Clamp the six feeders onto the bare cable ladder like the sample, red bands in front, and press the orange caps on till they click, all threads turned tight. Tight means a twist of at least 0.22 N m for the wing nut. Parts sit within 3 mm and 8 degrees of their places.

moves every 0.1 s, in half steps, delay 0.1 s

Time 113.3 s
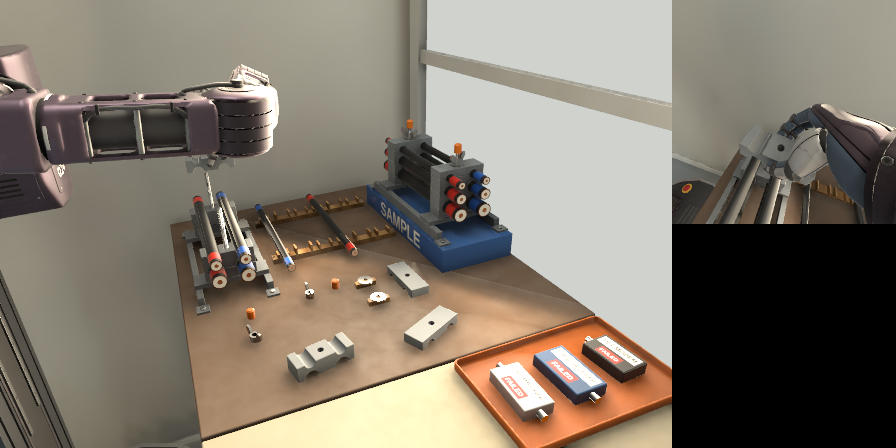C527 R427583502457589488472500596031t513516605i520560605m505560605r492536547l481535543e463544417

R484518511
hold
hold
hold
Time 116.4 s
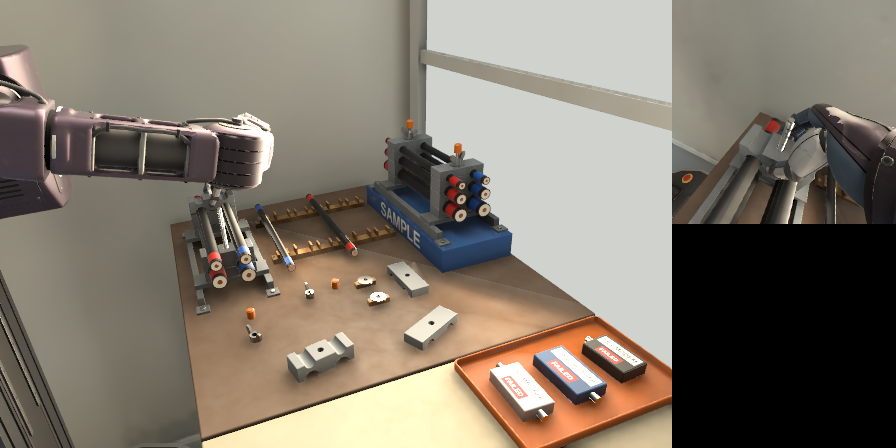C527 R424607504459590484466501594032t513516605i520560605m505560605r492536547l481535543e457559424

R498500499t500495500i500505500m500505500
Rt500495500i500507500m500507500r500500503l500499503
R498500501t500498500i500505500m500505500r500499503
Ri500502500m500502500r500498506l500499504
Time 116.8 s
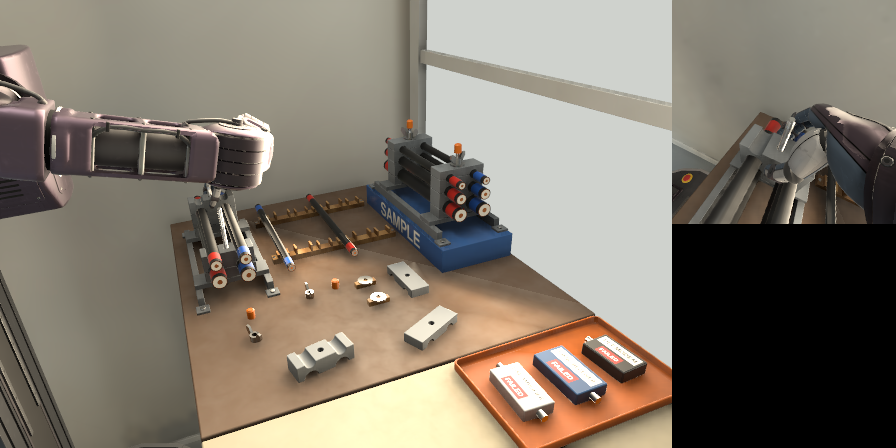C527 R424607504459590484466501594041t513511605i520565605m505565606r492536547l481535543e457559424

Rt500501500r500499504l501498503
Rl501498503
Rr500500502l500500501
Rl500500501
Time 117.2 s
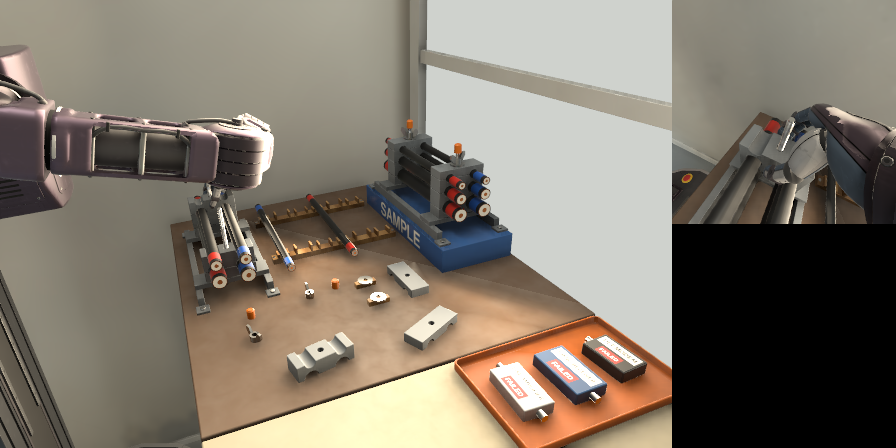C527 R424607504459590484466501594044t513511605i520567605m505567606r492534553l482533548e457559424

Rr500500502l500500502
hold
R498488501
R498470501r500500501
R498440501
R498412499
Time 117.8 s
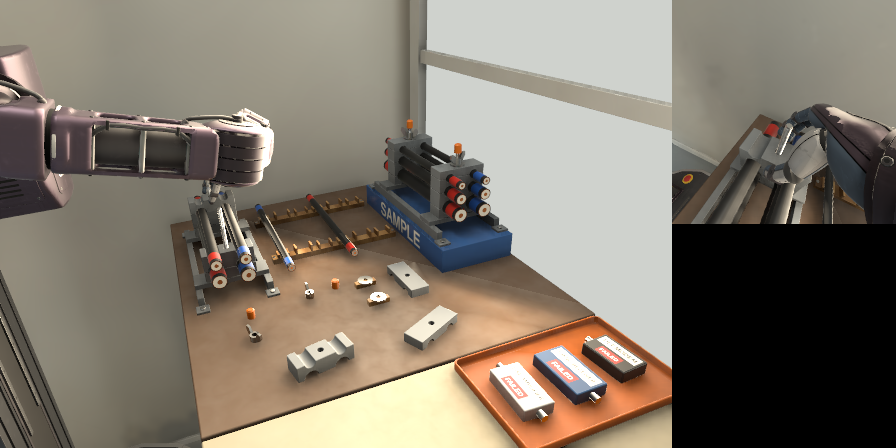C527 R424605504459590484466501594044t513511605i520567605m505567606r492534555l482533550e458557424

R503394489t500499500i500501500m500501500
R514392471502498499500e523434471
R528410446501496498500
R544442421503496495500
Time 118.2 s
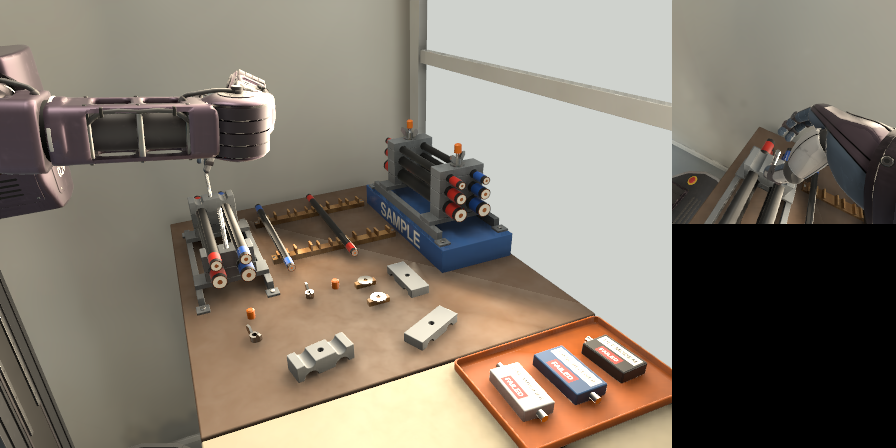C527 R426584500460590485466501594045t513511605i520568605m505568606r492534556l482533550e461547421

R555478401502496493500
R559504393502494493500
R559520393501494496500e509510393
R557528396501494496500e502510398
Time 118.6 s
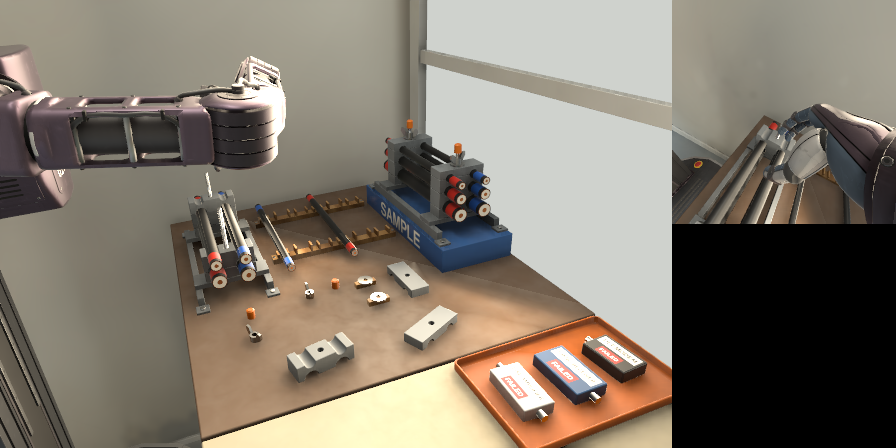C527 R437580482464592485463500593045t513510605i520568605m505568606r492534556l482533550e466543404

R557532396502494493500
R557534396502494493500
R558536398502494493500
R557536400502494493500
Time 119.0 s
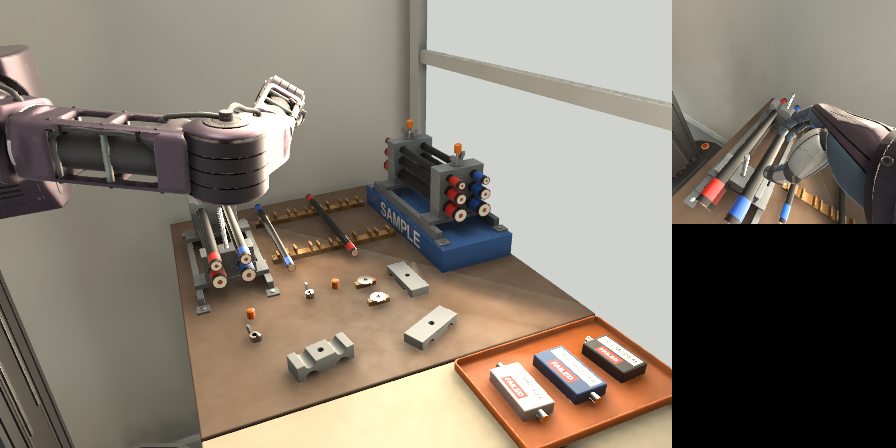C527 R449587461468594486460500592045t513510605i520568605m505568606r492534556l482533550e465546384

R555540401502494493500e475512422
R555544401500494494500e476506430
R555546401500494494500e475498436
R553550403502496493500e478496446
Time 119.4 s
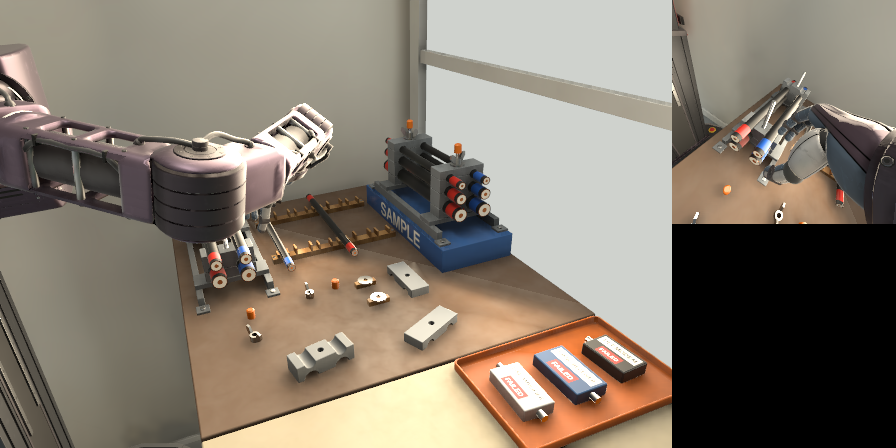C527 R460595441472595487456500590045t513510605i520568605m505568606r492534556l482533550e460549368

R554550405502496493500e477492450
R554554405502496493500e480496460
R554554405502494493500e483502470
R552558406503494495500e485502477
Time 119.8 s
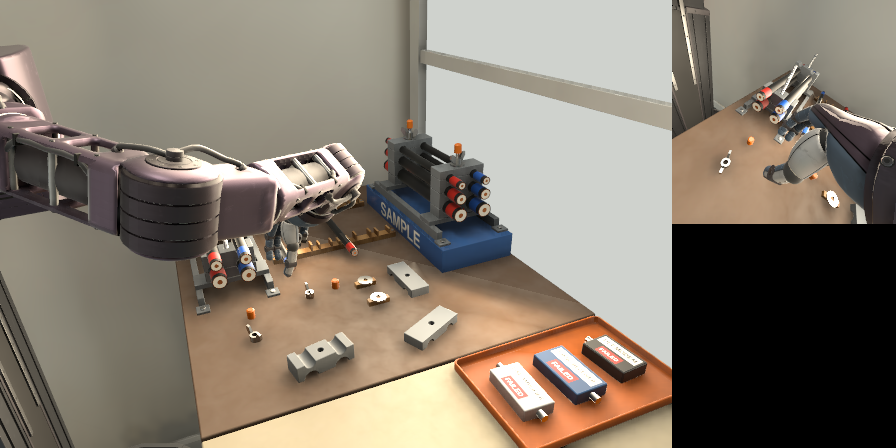C527 R470604425476596488454500589045t513510605i520568605m505568606r492534556l482533550e456548358

R552558408502494493500e490508486
R550556413502496493500e494506493
R541546426500496494500e501506502
R529534444501496496500e501506504
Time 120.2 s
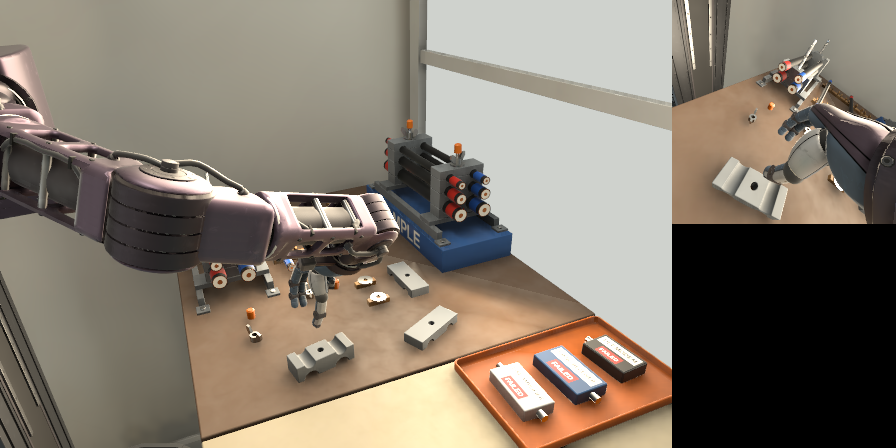C527 R480615407480597489451499587045t513510605i520568605m505568606r492534556l482533550e454549355

R518520468
R506510486
hold
hold
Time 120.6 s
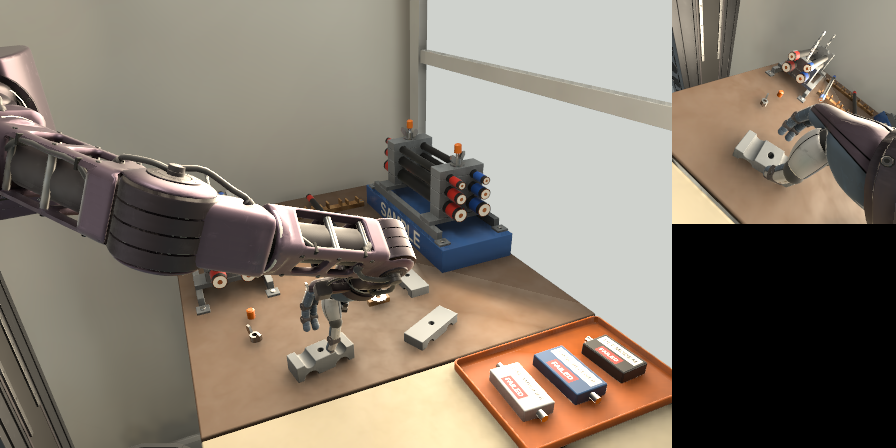C527 R485620398482598490450500587045t513510605i520568605m505568606r492534556l482533550e454551356

hold
hold
R499498502
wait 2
R495514504
R492532502
R492542502499502498500
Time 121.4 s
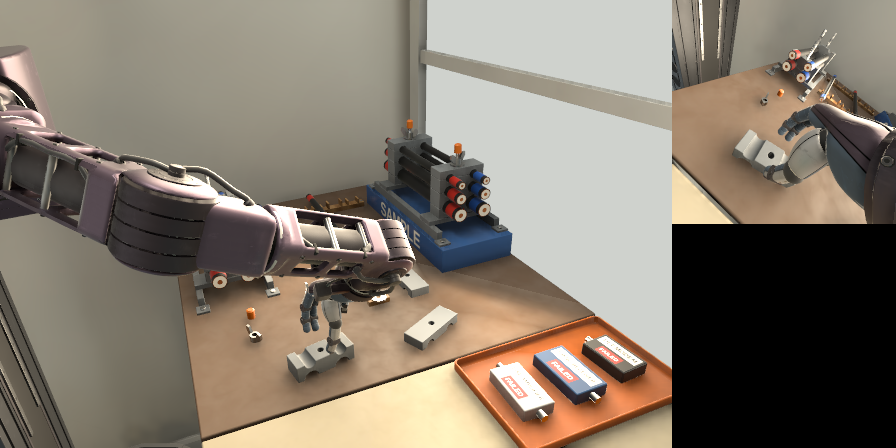C527 R485622399482598490450500587045t513510605i520568605m505568606r492534556l482533550e454551356

R496538501
R498524501
hold
hold
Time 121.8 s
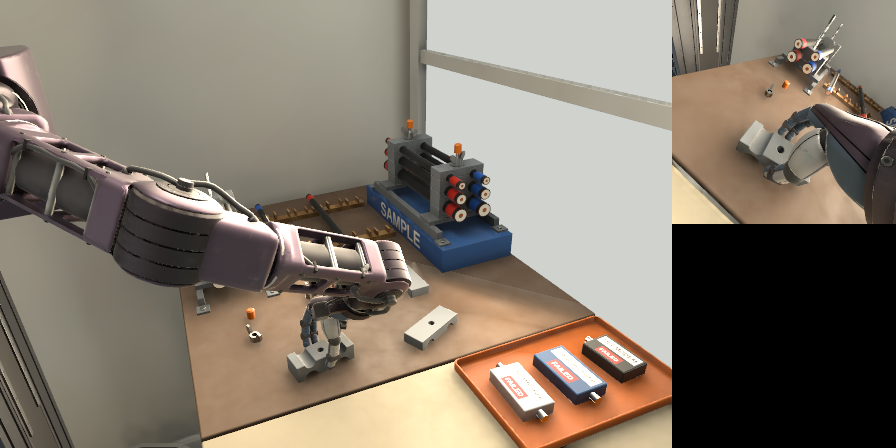C527 R484628399482598490451500587045t513510605i520568605m505568606r492534556l482533550e454555358

Rt500505500i500495500m500495500
hold
Rt500505500i500495500m500495500
Rt500504500i500495500m500495500
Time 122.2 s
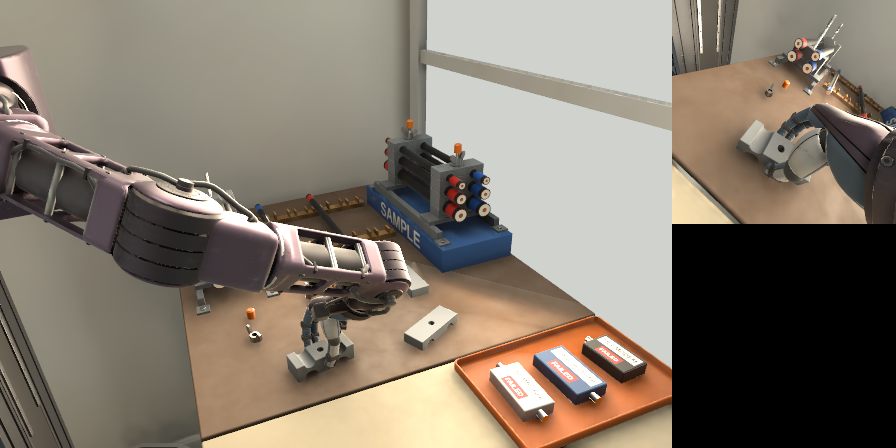C527 R484628399482598490451500587037t513514605i520564605m505564606r492534556l482533550e454555358

Rt500504500i500494500m500494500
Rt500499500i500494500m500494500
Rt500505499i499498499m500498499
Rt501513497i499497499m500497498r500500498l500500498
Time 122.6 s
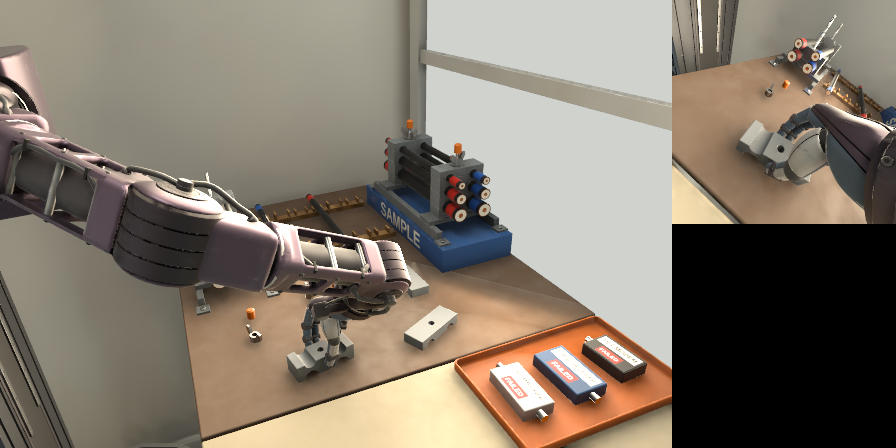C527 R484628399482598490451500587033t513514605i521560606m505560606r492534556l482533550e454555358

Rt502521495i499495498m500495497l501500498
Ri499492498m500493497r500500497
Rt501518496i499490498m500490497l501501498
Rr500500498
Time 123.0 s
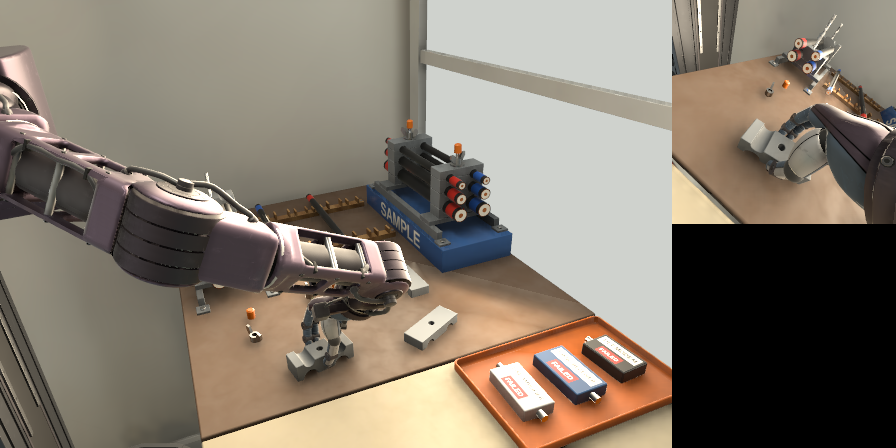C527 R484628399482598490451500587031t513517604i520561605m505561605r492534553l483533548e454555358

Rr500500498l500500498
Rr500500498l500500498
hold
Rr500500498l500500498
R497488503
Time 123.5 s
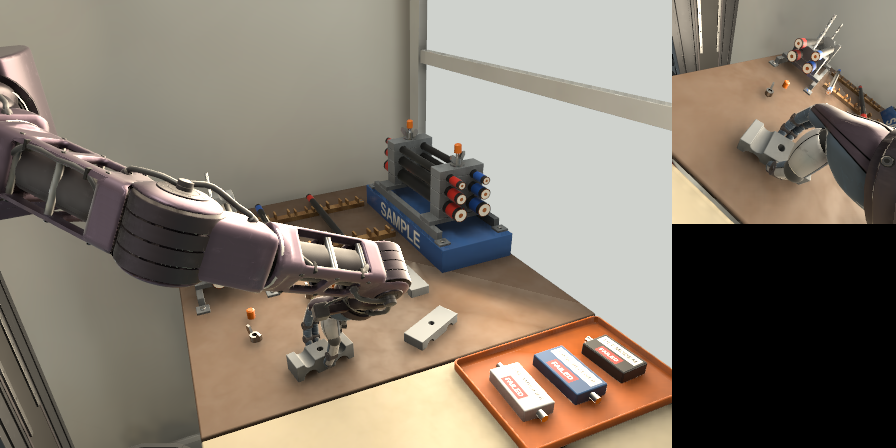C527 R484628399482598490451500587031t513517604i520560605m506560605r492534551l482533545e454555358

R497470503r499500498l500501498
R489444513
R479422527500502500500e492456473
R462414548501504502500r500501499l500501499e490452472
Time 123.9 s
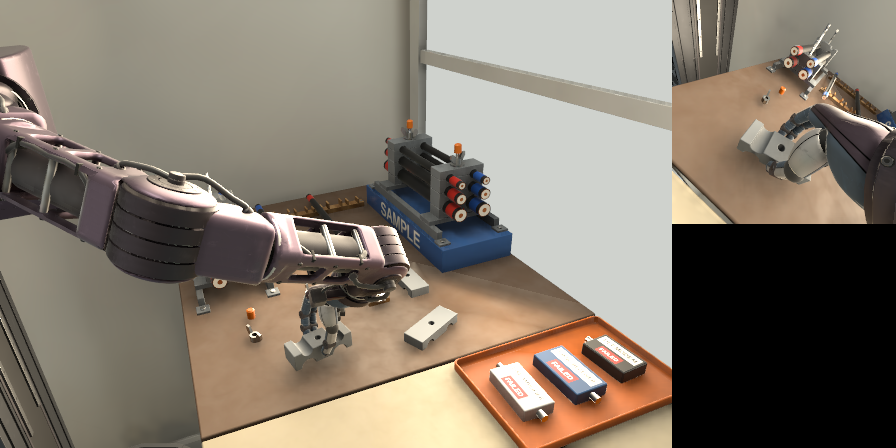C527 R483622400483598490451501587031t513517604i520560605m506560605r491534548l482534543e454552356

R447422567501506502500e491460478
R435434583501508502500e497474488
R432442590501508502500e501478498
R432446590501510502500e506478505
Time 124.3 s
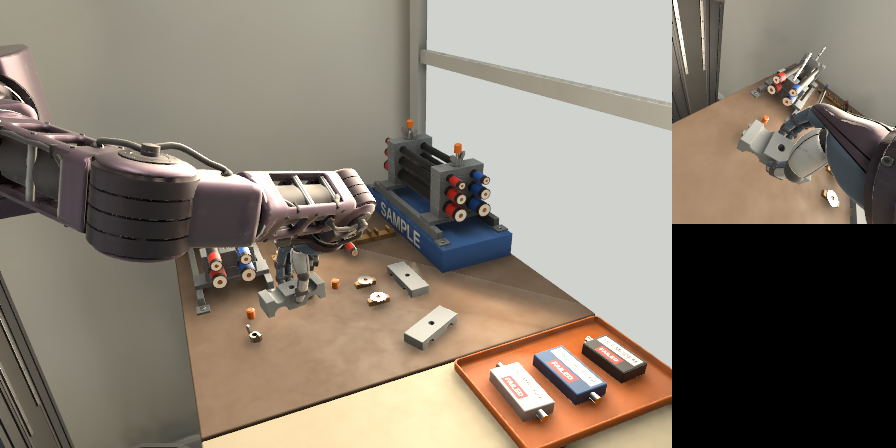C527 R473607413482598490454500589031t513517604i520560605m506560605r492535547l482535542e453544352

R431448593501510502500r500501499e513476517
R431446593500508500500
R429446593502508499500
R431448591502508501500
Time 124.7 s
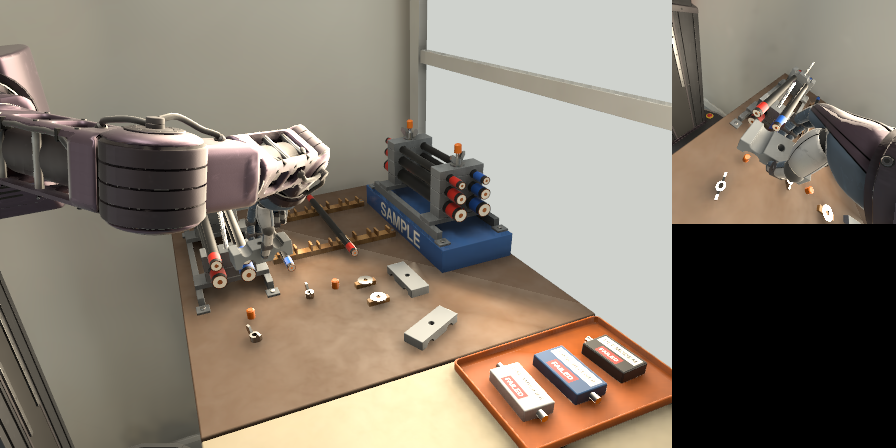C527 R460597431481598491459501591031t513517604i520560605m506560605r492536547l482535542e455540355

R431448591501510502500
R434448588501508502500e527468557
R435450585501508502500e525462559
R445468570501508502500e520472555
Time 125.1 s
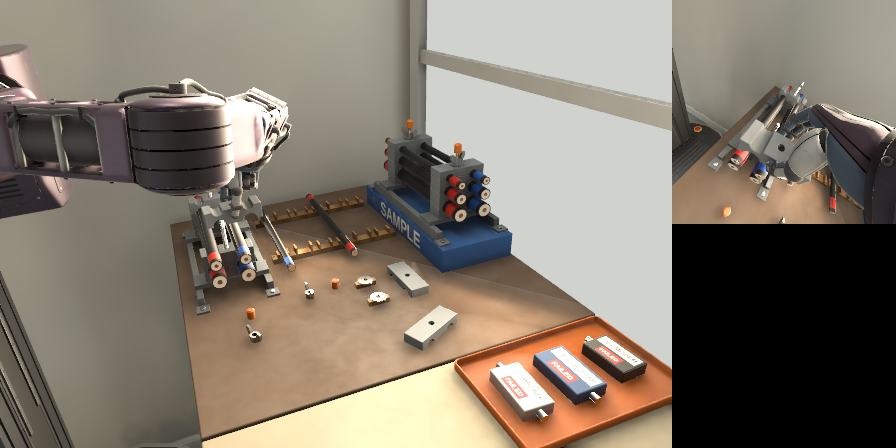C527 R447587448480598492465500593031t513517604i520560605m506560605r492536547l482535542e460535364

R462494548e514488540
R481510526
R493510510
hold
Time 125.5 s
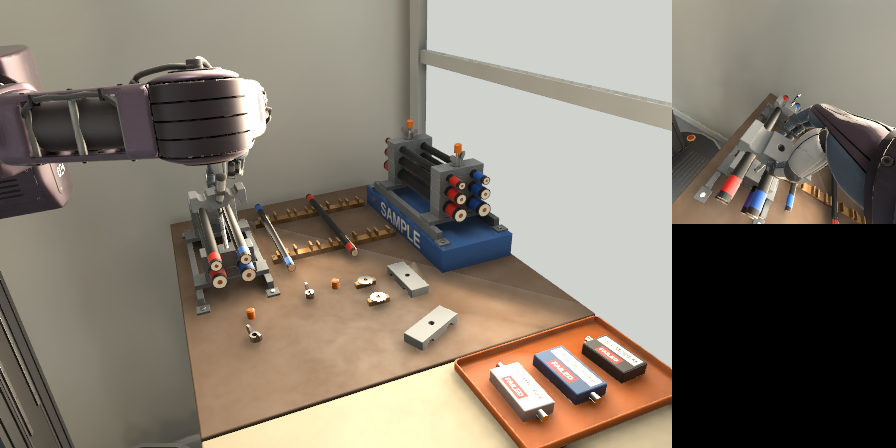C527 R441585456479598493467500595031t513517604i520560605m506560605r492536547l482535542e463531373

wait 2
R496500501
R496504501
R496508501
R498510501500502500500
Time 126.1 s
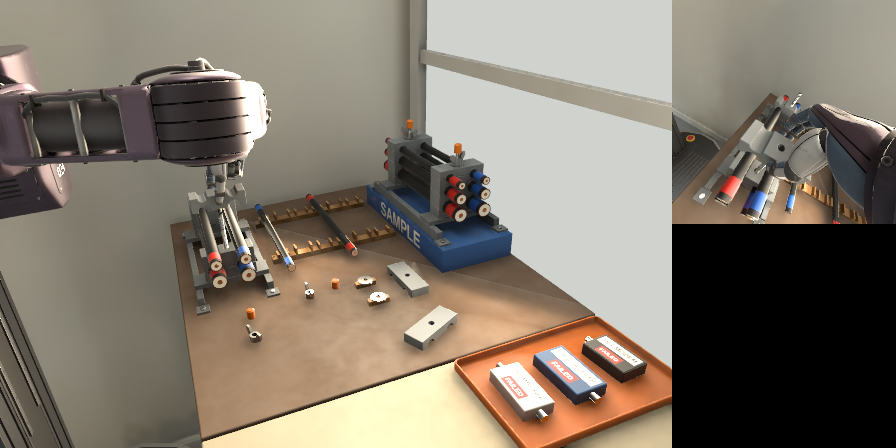C527 R441586457479598493467500595031t513517604i520560605m506560605r492536547l482535542e463532373

R499510502
R499508502
R498506501
hold
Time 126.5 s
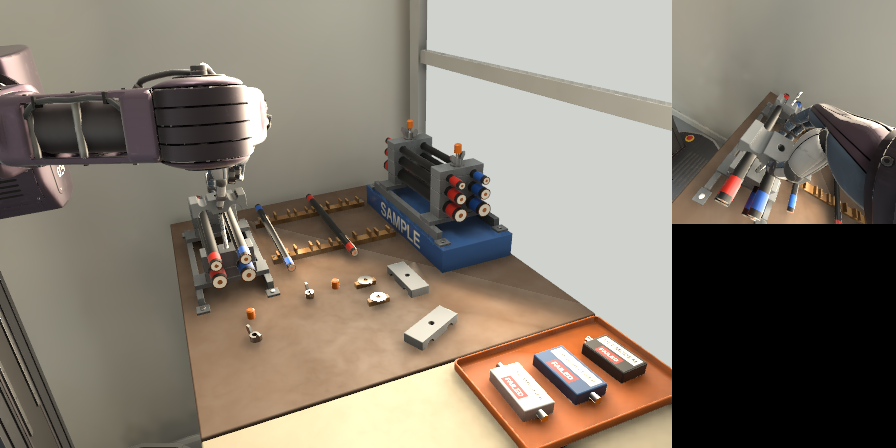C527 R441588457479598494468499595031t513517604i520560605m506560605r492536547l482535542e463533374

hold
hold
R497514503
R497532503
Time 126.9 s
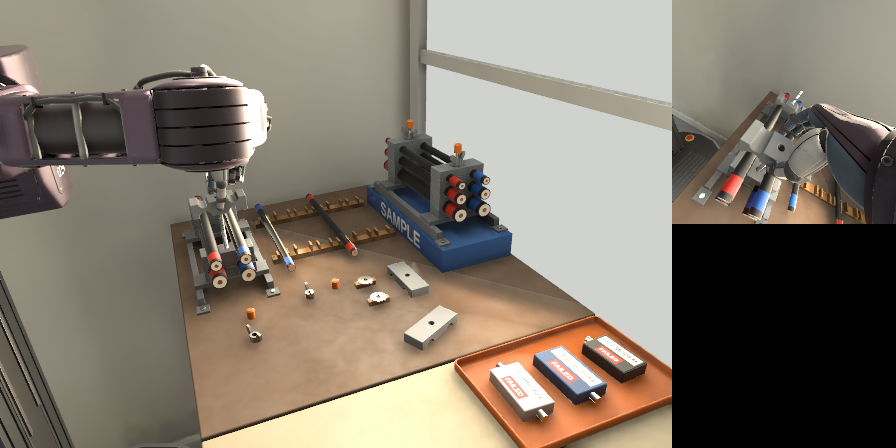C527 R441589456479598494468499595031t513517604i520560605m506560605r492536547l482535542e463533373

R499554502
R501566502
R498566501e501536510
R496556501e501526510
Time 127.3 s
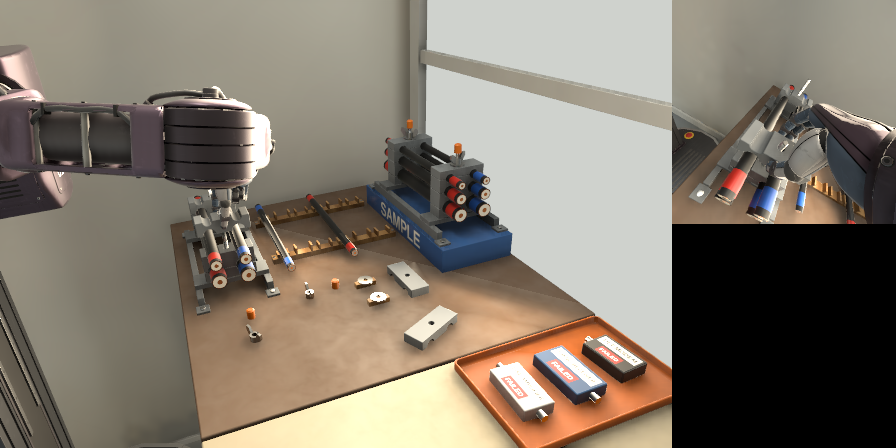C527 R441599457479598493468499595031t513517604i520560605m506560605r492536547l482535542e464538375

R498542501
R499530502t502514497i500493498m499493498
R498514501t501505500i500498500m500498500
Rt500499500i500501500m500501500
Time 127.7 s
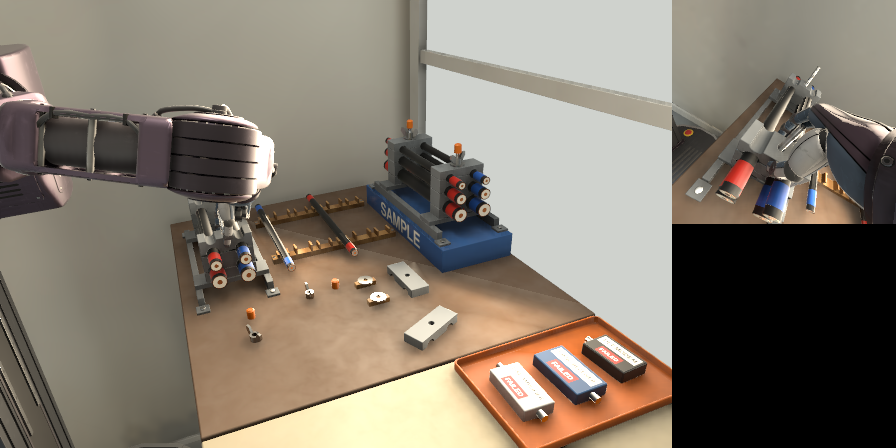C527 R441607457479598493468499595031t513516604i521560605m505560605r492536547l482535542e464543376

Rt500497500i499503500m500503500
R499500502t500495500i500505500m500505500
Ri500506500m500506500r500500503l500499503
Rt500498500i500504500m500504500r500499503
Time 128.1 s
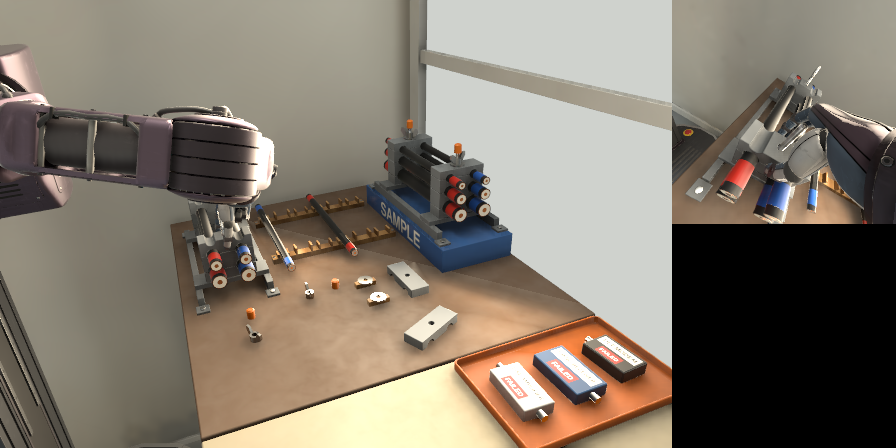C527 R441607457479598494468499595039t513512604i520564605m506564605r492536547l482535542e464543376

Rr500498506l501498505
Rr500500504l500499502
Rr500500503
Rr500500502l500500501
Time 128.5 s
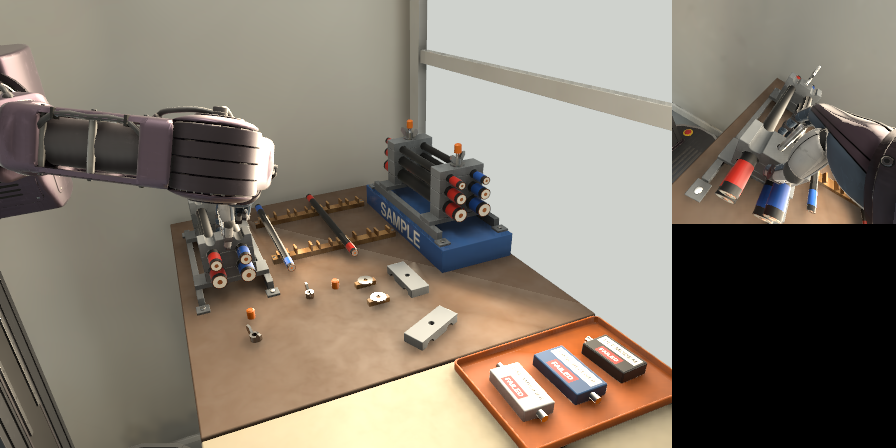C527 R441607457479598494468499595043t513511604i520567605m506567605r492534552l482533547e464543376

hold
Rr500500502
Rl500500501
R498488501r500500501l500500501
R498470501l500500501
R499442502l500500501
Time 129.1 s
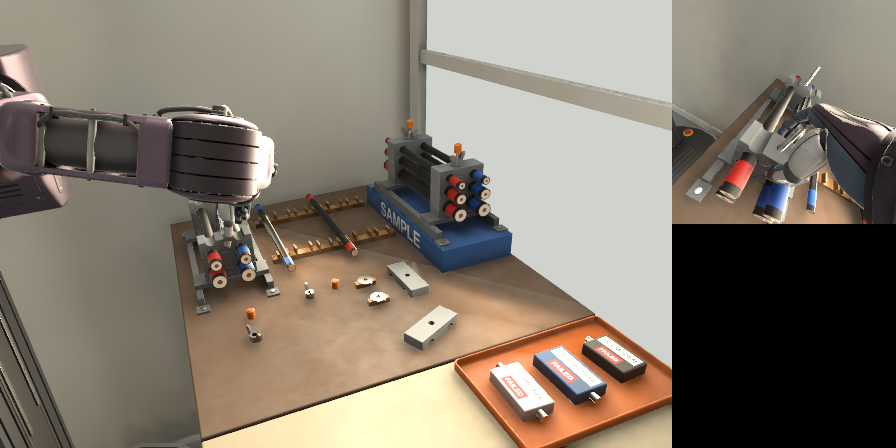C527 R441606457479598494468499595043t513511604i520567605m506567605r492534555l482533548e464543376

R502416506500502500500
R512408519499510498500t500505500i500495500m500495500l501500501e501444502
R530420537499522496500e503444518
R545450556499532496500t500505500i500495500m500495500e506456536
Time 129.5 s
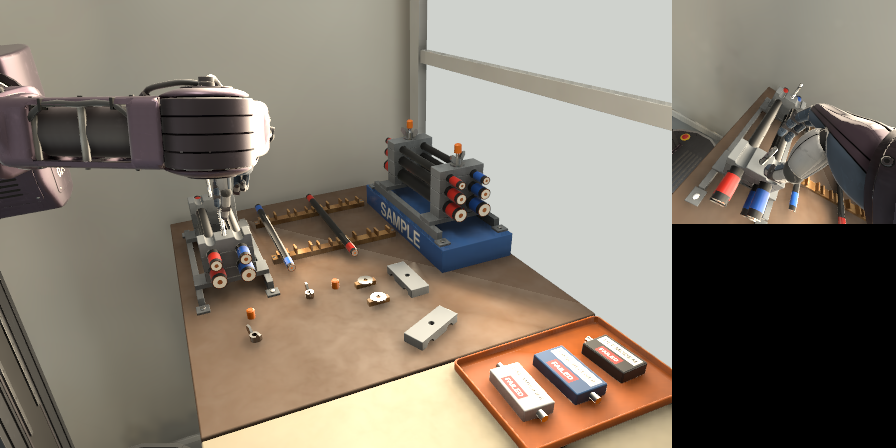C527 R442593458479598494471499596042t513512604i520566605m506566605r492534555l482533549e464536375

R555486567499538496500t500504500i500495500m500495500e508476543
R558514571500540494500t499504500e509488554
R557528569500540494500t499500500i500499500m500499500e508494558
R555532567500540494500t500506499i500497499m500497499
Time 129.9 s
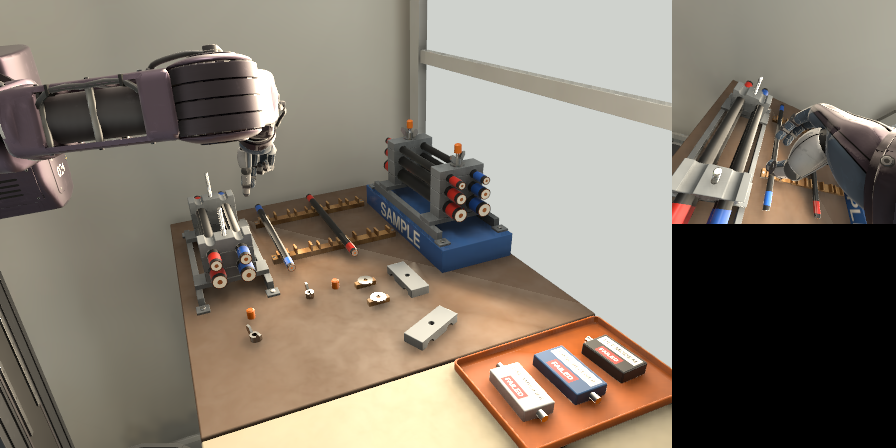C527 R453589471482598499497501600028t513518604i520559605m505559605r492534555l482533550e465529383

R552534566500542494500t501500500i500499500m500499500
R549536561498542492500t501507499i500496500m500496499
R546536558498542492500t501512497i499494499m500494498r500500497l500500498
R542534552498542492500t499499500i500501500m500501500r500499500l500500501
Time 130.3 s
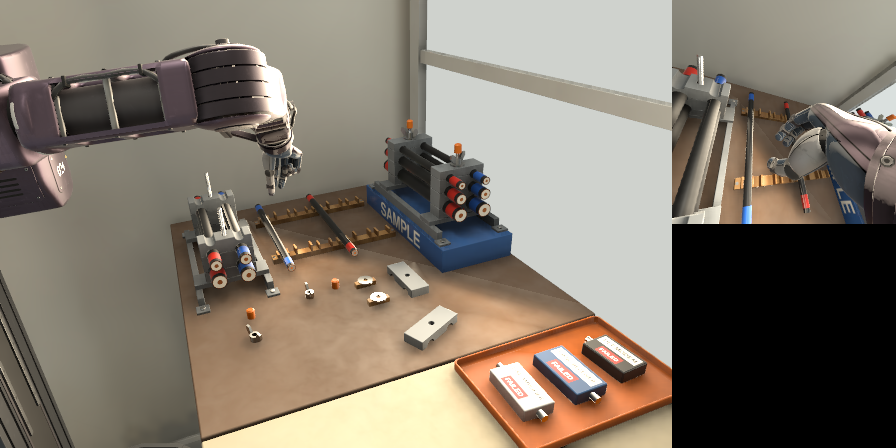C527 R464595484485599502524502597022t513522604i520557605m505557605r492534555l482533550e466529395

R541534548498542492500r500500501l500500501
R538534545498542492500
R536536544498542494500t500497501
R533534542496542495500e492526559
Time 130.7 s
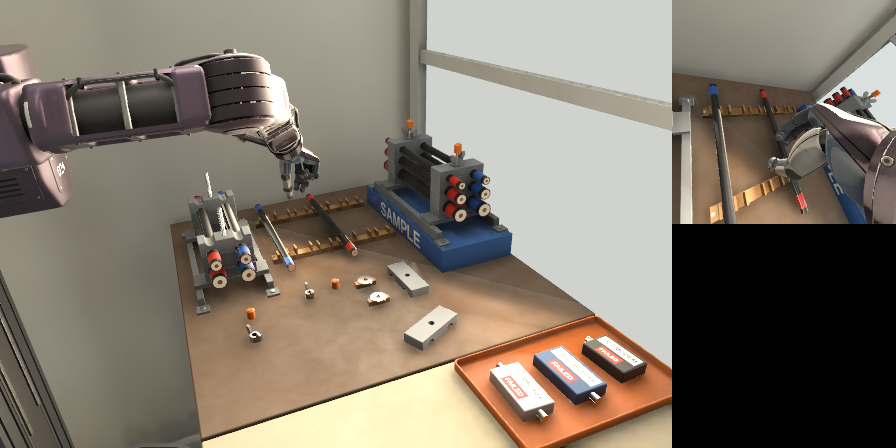C527 R471601492489599504547502588025t512521604i520558605m505558605r492534555l482533550e466533406

R531534541496540495500
R528534538496540493500
R527536536496540493500
R526534534496542493500
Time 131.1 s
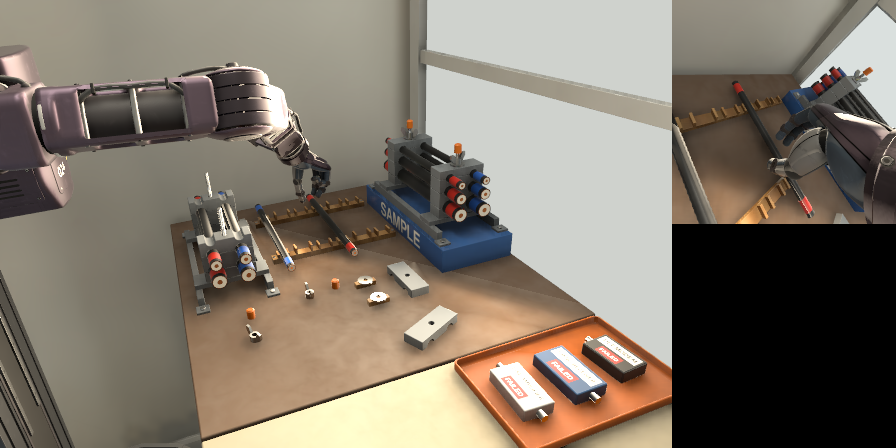C527 R479608501494600504571502570026t513520605i520558605m505558605r492534556l482533550e463539417

R526534534496542495500
R524532533496540495500
R523532531494538495500e461550559
R520526525494534495500e459550553
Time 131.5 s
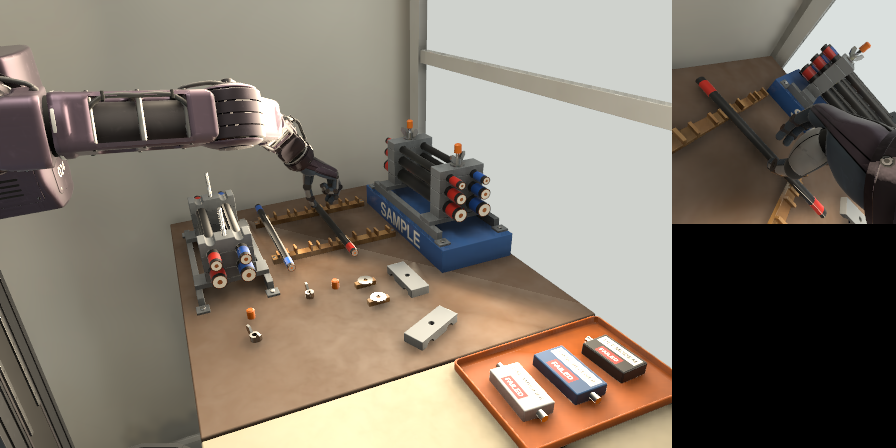C527 R484614506497600502586501551026t513520605i520558605m505558605r492534556l482533550e458546429

R513522517497526497500e466542541
R507512510499516496500e477524528
R501506504
hold
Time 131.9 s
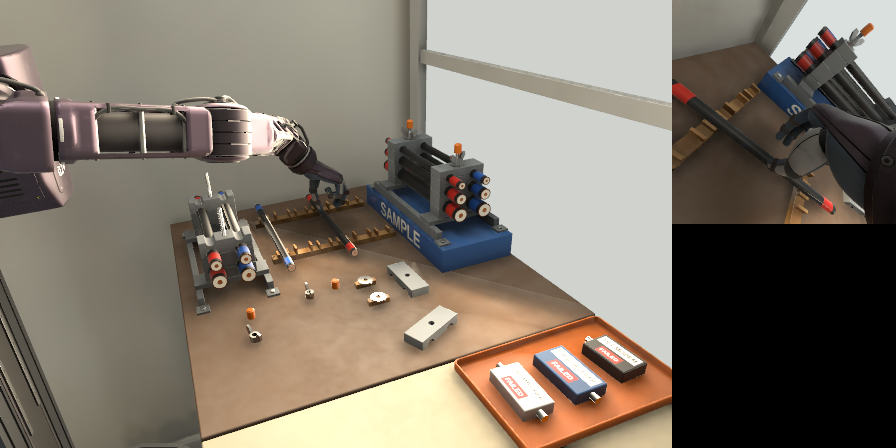C527 R487618510500600500594500533026t513520605i520558605m505558605r492534556l482533550e451554438

R498500499500500500500
hold
R498502501
R498518499
R497536497e489536499
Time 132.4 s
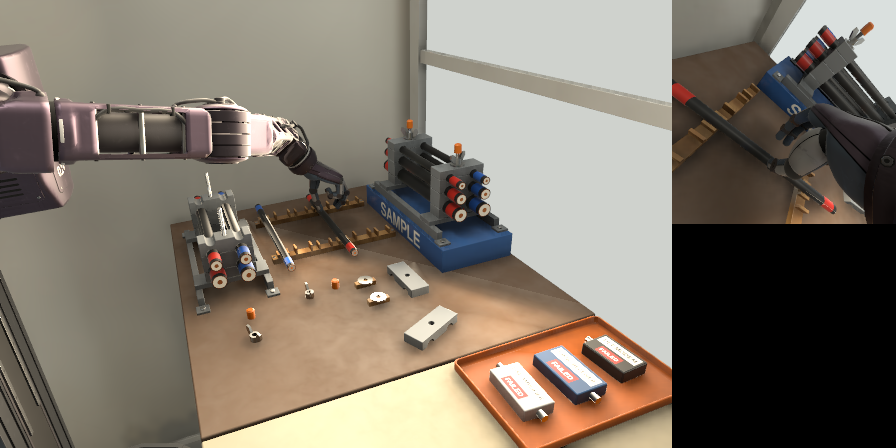C527 R487619510500600500594500533026t513520605i520558605m505558605r492534556l482533550e451554438

R496546495e485548498
R497544497e482544501
R498528499e487526504
R498512499
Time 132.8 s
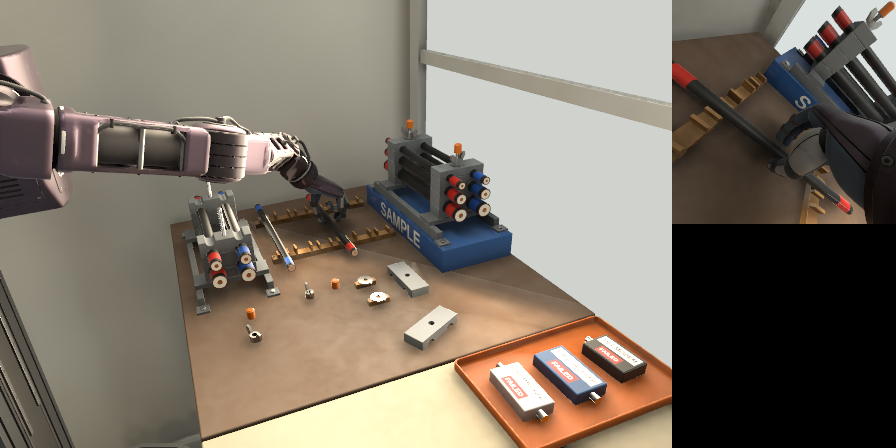C527 R487627509500600500594500533026t513520605i520558605m505558605r492534556l482533550e448561438

hold
Rt500506500i500496500m500496500
hold
Ri500495500m500496500
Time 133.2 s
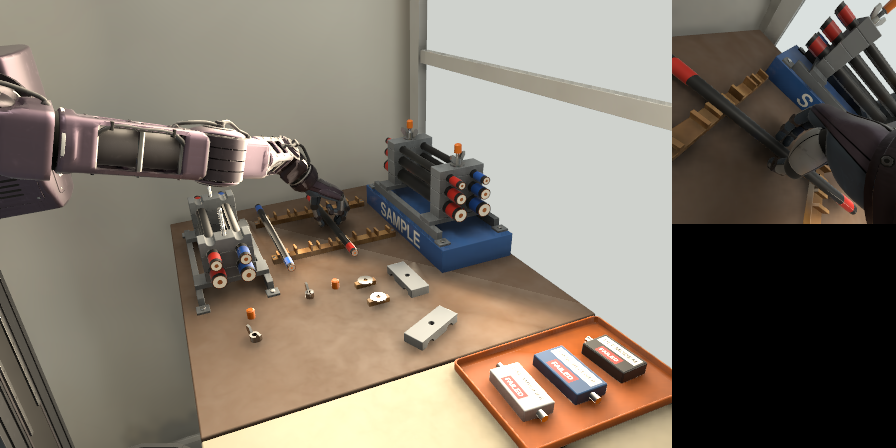C527 R487628509500600500594500533021t513523605i520557605m505557605r492534556l482533550e448563439

Rt500505500i500495500m500496500
Rt500504500i500495500m500496500
Rt500500499i500495500m500496500
R498500501t500502499i500499500m499500500
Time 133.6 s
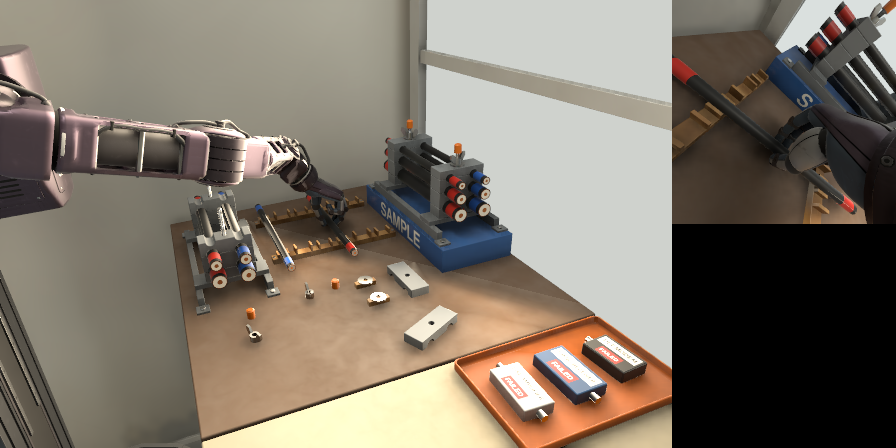C527 R487628509500600500594500533013t513526605i520552606m506552605r492534556l482533550e448563438

Rt501511497i499496499m500497499r500500499l500500499
Rt502519494i498494497m500494497r500500497l500500498
Rt502523492i498490496m500491496
Rt502521492l501500498
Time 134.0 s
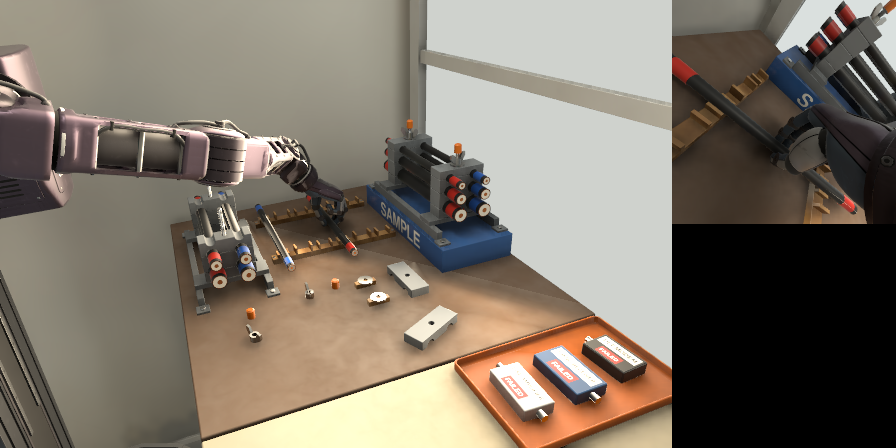C527 R487628509500600500594500533011t513528604i520551606m506552605r492534554l482533549e447563439

Rm499491496r500500498l501500498
Rr500500498
Rr500500498l500500498
hold
Rr500500498l500500498
hold
R498494501
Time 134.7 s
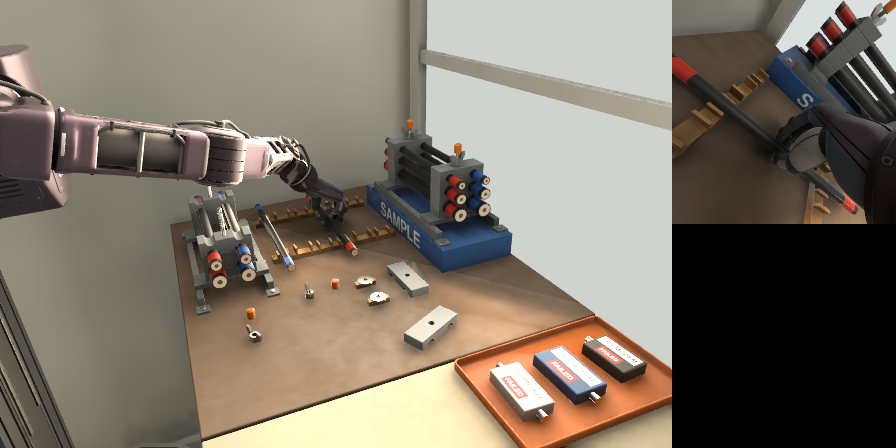C527 R487628509500600500594500533010t513528604i520551605m505551605r492534550l482533546e447563439

R498478499r500501498l500501498
R493458498e516492485
R481430491499500502500
R466408483
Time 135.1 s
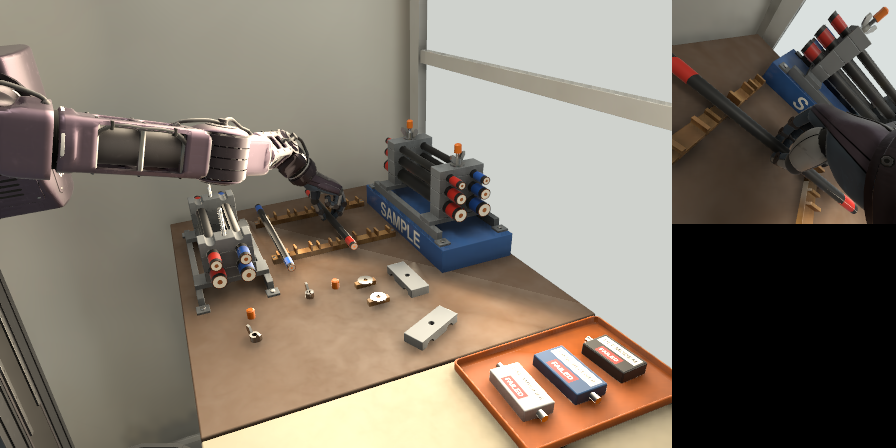C527 R486623509500600500594500533010t512529604i520551605m505551605r492535548l482534543e449562437

R448402471498500507500r499501499l500501499e545442456
R429408464496500509500e542424459
R417416457495500512500e536402467
R412422455495500512500e526394474
